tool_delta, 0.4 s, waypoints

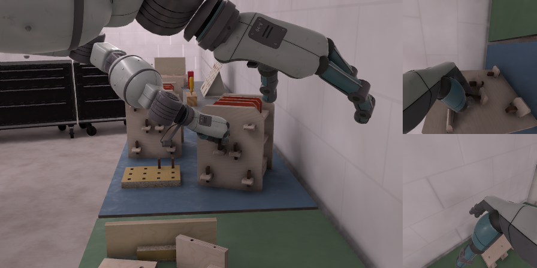R 159 110 584, 44 72 54, 77 0 -64, 119, tips 21 -14 152, 34 129 154, 9 130 155. L 58 386 1322, 26 59 76, -96 9 26, 0, tips 19 -46 152, 25 -69 155, 9 -55 78. Base. Camera 565, 0 26 96, 100 1 0

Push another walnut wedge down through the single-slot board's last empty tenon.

R501500500t500500500i500501500m500500500 L495500496500503495501t505487496i502515494m500501501 B500500500
